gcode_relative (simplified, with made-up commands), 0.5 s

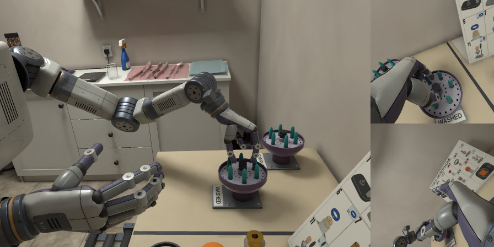R 491 -212 323, 47 87 15, 88 -47 -6, 96, tips 15 -12 123, 21 106 124, 4 106 125, -13 107 122, -28 104 102. L 701 100 129, 2 -34 -94, -100 -5 0, 20, tips 15 -22 124, 15 -72 126, 6 -43 73, -10 -40 63, -21 -39 59. Camera 628 -562 543, -10 90 -42, 99 8 -7

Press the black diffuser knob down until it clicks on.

T2 G91 G1 X-23.3 Y-1.9 Z4.8 A17.4 B0.8 C0.1 S19.7
T2 M100 (middle) 0.1 -0.7 1.3
T2 M100 (ring) 0.1 0.1 2.6
